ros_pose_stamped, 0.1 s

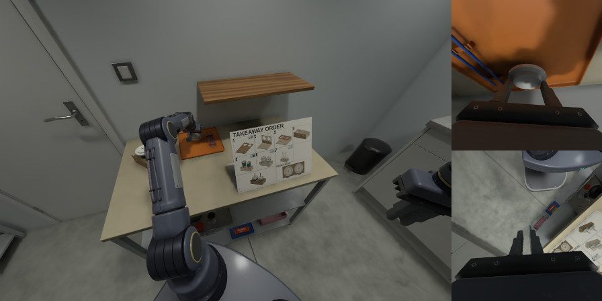R 356 -233 318, 0 0 -100, 0 100 0, 14. L 627 598 45, 48 21 -85, -41 91 0, 59. Base. Camera 44 41 664, 62 35 -70, 49 -87 0
right_pose: {position: {x: 0.3563, y: -0.2334, z: 0.3178}, orientation: {x: -0.001, y: -1.000, z: 0.000, w: 0.001}}
right_gripper: {position: 0.0144}
left_pose: {position: {x: 0.6266, y: 0.5978, z: 0.0452}, orientation: {x: -0.200, y: 0.940, z: 0.056, w: 0.270}}
left_gripper: {position: 0.0591}
base: {forward: 0.0000, left: 0.0000, turn_left: 0.000}

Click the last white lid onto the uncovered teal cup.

right_pose: {position: {x: 0.3560, y: -0.2335, z: 0.3178}, orientation: {x: -0.001, y: -1.000, z: -0.001, w: 0.001}}
left_pose: {position: {x: 0.5780, y: 0.6041, z: 0.0631}, orientation: {x: -0.257, y: 0.926, z: 0.073, w: 0.265}}
left_gripper: {position: 0.0562}
base: {forward: -0.0001, left: 0.0000, turn_left: 0.000}
